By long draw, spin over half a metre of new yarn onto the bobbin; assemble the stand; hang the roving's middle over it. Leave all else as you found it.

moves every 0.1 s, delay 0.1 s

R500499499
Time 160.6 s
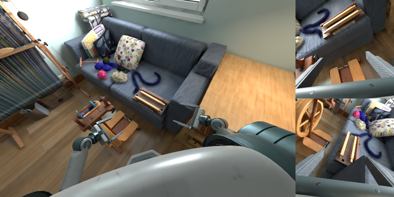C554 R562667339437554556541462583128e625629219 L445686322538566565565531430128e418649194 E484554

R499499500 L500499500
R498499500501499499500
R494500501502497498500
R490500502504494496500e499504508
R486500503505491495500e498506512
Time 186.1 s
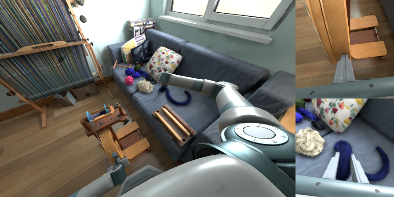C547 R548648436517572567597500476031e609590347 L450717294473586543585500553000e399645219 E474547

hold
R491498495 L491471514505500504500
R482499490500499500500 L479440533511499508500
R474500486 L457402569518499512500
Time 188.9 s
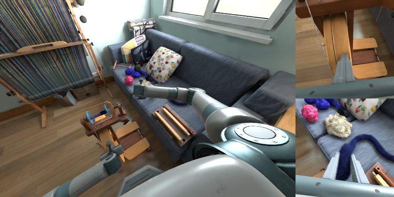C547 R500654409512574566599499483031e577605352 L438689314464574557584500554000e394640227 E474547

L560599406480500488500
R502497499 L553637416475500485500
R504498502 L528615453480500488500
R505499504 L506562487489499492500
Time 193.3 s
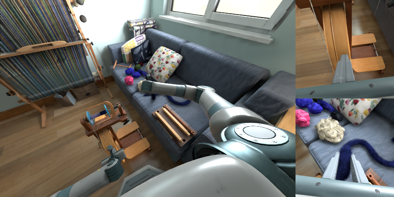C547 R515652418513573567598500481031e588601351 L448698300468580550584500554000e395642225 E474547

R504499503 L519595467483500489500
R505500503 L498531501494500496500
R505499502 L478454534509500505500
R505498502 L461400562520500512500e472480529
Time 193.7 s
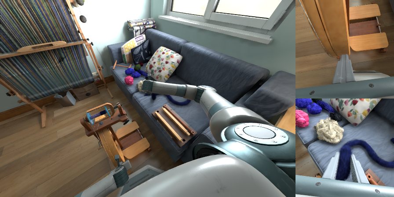C547 R516652419513573567598500481031e589600351 L453723291475589538584501554000e401646219 E474547

R505498502 L442368591526500516500
R504498502 L433369604526499516500
L447408582519499512500
L470450545
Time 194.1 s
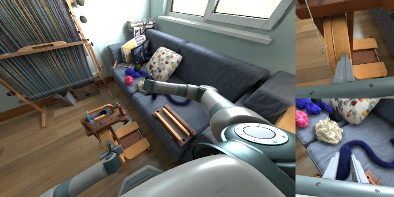C547 R517652420513573567598500481031e590600351 L437688316463573557584500554000e392639229 E474547

R501498499
hold
hold
hold
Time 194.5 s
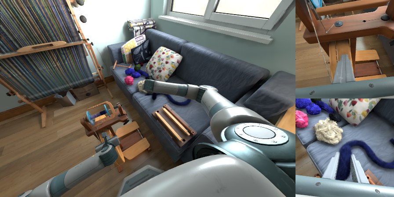C547 R518651420513573567598500481031e591599351 L432680323460569561584500554000e389635235 E474547

hold
hold
hold
hold
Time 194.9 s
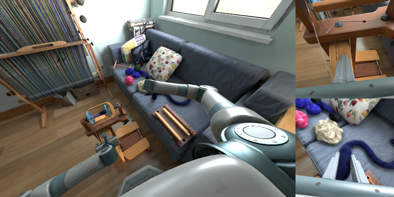C547 R518652420513573567598500481031e591600351 L432680323460568561584500554000e389635235 E474547

hold
R502498500 L534532446492500495500
R503498501 L564568399484500489500
R505498501 L575614382476501484500
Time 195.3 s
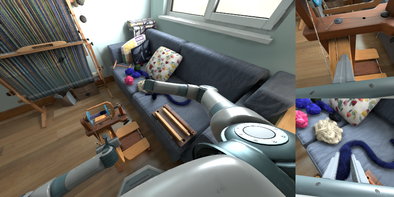C547 R518652420513573567598500481031e591599351 L437684317462571559584500554000e390636234 E474547

R505497501 L561642403473501483500
R505498502500501500500 L534625444477500486500
R504500503 L511575480486500491500
R504499503 L488498516500499499500
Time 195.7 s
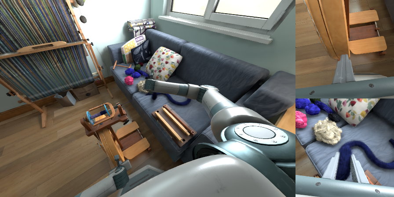C547 R519651421513573567598500480031e592599351 L455724289475589538584501554000e401646218 E474547

R505498502 L471429545514500508500
R505497502 L452384574523500514500
R505497502 L436362600527500517500
R505498503 L457402566519499512500
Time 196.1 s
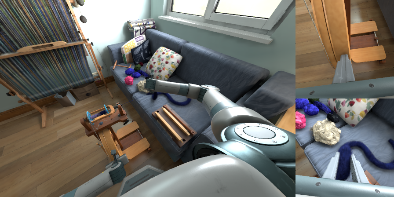C547 R521651422514573567598500480031e592599351 L446704302469582548584500554000e397644222 E474547

R504499503 L509478483502500502500
R505498502 L550561419486500492500
R505496500 L559620406477500486500
R505497501 L543635430477500485500
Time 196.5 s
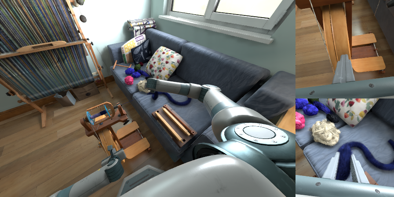C547 R523650423514573567598500480031e594598351 L450704296469582547584501554000e398644221 E474547

R504499503 L519596467483500489500
R505500503 L498531501495500496500
R505498502 L478454535509500505500
R505498501 L461399562520500512500e472481529
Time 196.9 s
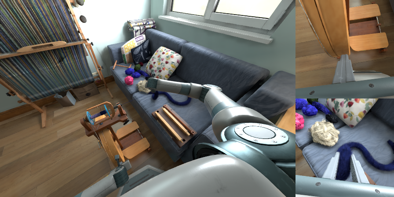C547 R524651423514573566598500480031e595598351 L454725290476590537584501554000e402647218 E474547

R505498502501501500500 L442368591526500516500e463470546
R505498502 L443379588524499514500
R505499503 L487448518509499505500
R505498502 L537528440492500495500
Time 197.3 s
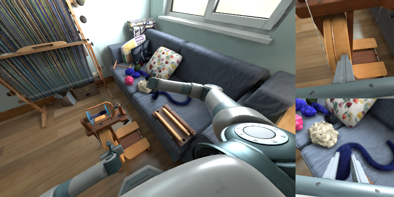C547 R525650424514573567598500479031e596597351 L438689314464574556584500554000e392639229 E474547

R505497501 L560600405480500488500
R504496500 L553637416475500485500
R504498502 L528614453480500488500
R504500503 L506561487489500492500
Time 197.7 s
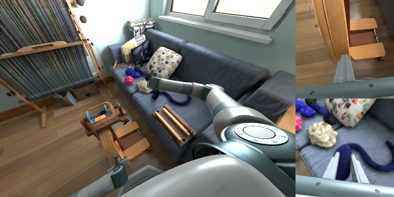C547 R527650425514573567598500479031e597597351 L453717291473587541584501554000e399645220 E474547

R505499503 L484482523504500501500
R505497502 L468418550517500509500
R505497502 L449377580524500515500
R505498502 L437365599526500517500
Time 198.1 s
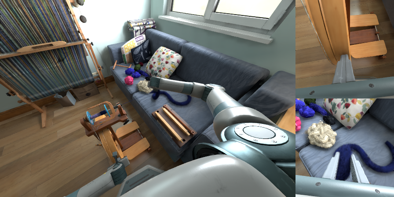C547 R528650426514573567598500479031e598596350 L450713297472585544584500554000e399645221 E474547

R505498502 L468417550515500510500
R505499502 L521494466499500499500
R505497501 L555576412484500490500
R505496500 L558628407476500485500
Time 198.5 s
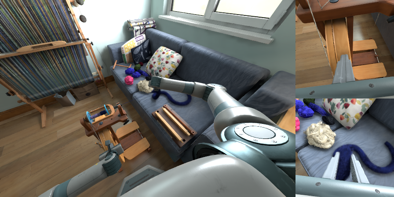C547 R530650426514573567598500479031e599596349 L443691306466577554584500554000e392639229 E474547

R504497501 L538629438477500486500e526518477
R504500503500501499500 L514586474e512507496
R504499503 L493515508498499498500e496496509
R505498502 L474441539512500507500e482487517
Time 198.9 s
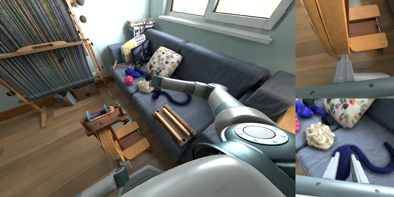C547 R531650428515573567598500478031e600595350 L455726288476590536584501554000e402647219 E474547

R505497501 L457391568522500513500
R505498502 L439364595526500516500
R505498502 L451389576521499513500
R505499503 L499462500505500503500
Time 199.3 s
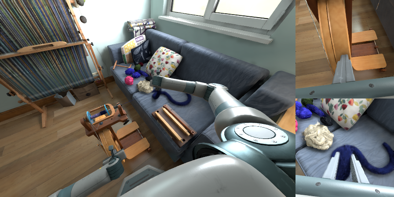C547 R533649429515573567598500478031e600595350 L441695310466577553584500554000e394641226 E474547

R505498502 L545544428489500493500
R505496501501500500500 L560610405479500487500
R505496500 L548637422476500485500
R504499502 L523605460482500489500
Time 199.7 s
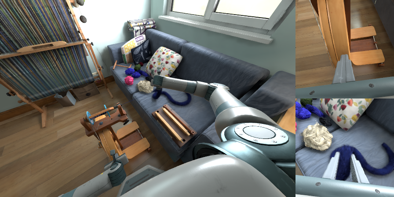C547 R534649429515573567598500478031e601594350 L451707295470584546584500554000e397643223 E474547

R504500503 L502547494491500494500
R504499502 L481467529506500503500
R505497502 L464408556518500511500
R505497501 L445372585526500515500
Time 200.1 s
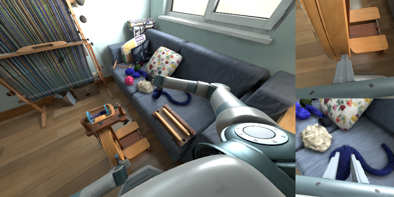C547 R536649430515573567598500478031e602594349 L452721293474588539584501554000e401646220 E474547

R505498502 L438370596526499516500
R505499502500501500500 L477432535512499507500
R505499503 L529510453495500497500
R505497501 L558588408482500489500
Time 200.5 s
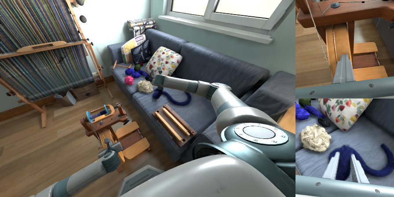C547 R538649431516573567597500477031e604593348 L441690309465576555584500554000e393639228 E474547

R505495500 L556635411476500485500
R504497501 L533623446479500487500
R504499503 L511575480
R504499503 L488497515500500499500
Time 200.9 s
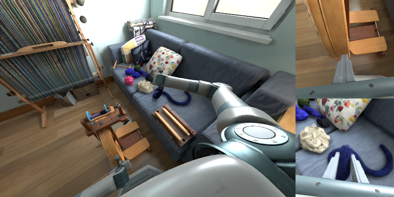C547 R539648432516573567597500477031e604593349 L455724289475589538584501554000e401646219 E474547

R505498502 L471429544514500508500
R505497501 L452383574523500514500e467476535
R505498501 L436363599527500517500e461466552
R505498502 L459402564518500511500
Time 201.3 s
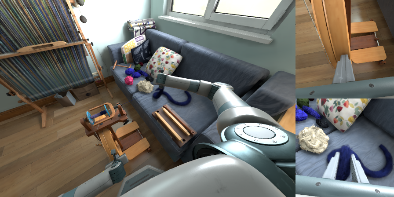C547 R541648433516573567597500477031e605592349 L446704302469582548584500554000e397643223 E474547

R504499503 L511478482502500501500
R505497502 L551560418487500492500
R505495500501501500500 L560620405478500486500
R505496500 L543634430477500486500
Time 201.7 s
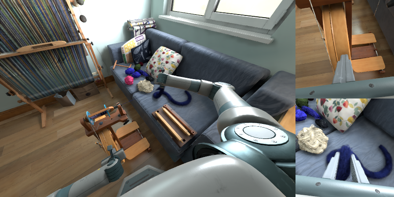C547 R542648433516573567597500477031e606592348 L448698300468580550584500553000e394641226 E474547

R504499502 L519596467483499489500
R504500503 L497531501494499496500
R505498502 L477454535509500505500
R505497502 L460399562520500512500
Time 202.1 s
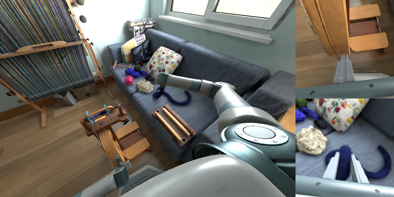C547 R544648434516572567597500476031e607591348 L454725290476590537584501554000e401646219 E474547

R505497501 L442368591526500516500
R504498502 L433369602526500516500
R503499501 L447407581518500512500
L471449544
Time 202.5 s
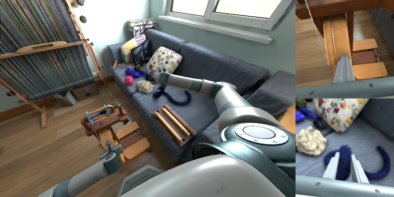C547 R545647435516572567597500476031e608591348 L437688316463573557584500554000e392639230 E474547

hold
hold
hold
L499499500501500500500
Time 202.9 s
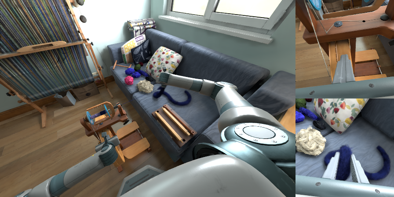C547 R546647435516572567597500476031e608591347 L433680323461569561584501554000e388634236 E474547

hold
hold
hold
hold
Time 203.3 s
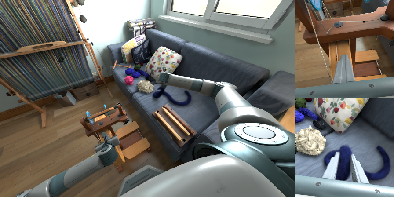C547 R546647435516572567597500476031e608591347 L432679323461569561584500554000e388634236 E474547

hold
R501498500 L534533446492500495500
R503498501 L564569398484500490500
R504498501 L575615382476500485500
